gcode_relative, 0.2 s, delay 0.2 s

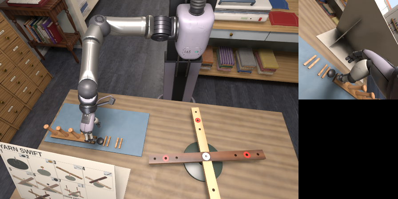R 535 -426 128, 0 0 -100, 98 -18 0, 49, tips 12 8 105, 20 70 106, 6 70 106, -8 34 55. Base. Camera 786 -156 756, -56 -7 -83, -5 100 -5

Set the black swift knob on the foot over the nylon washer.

G91 G1 X-0.5 Y0.1 Z-9.2 A0.0 B0.0 C0.0 S49.9
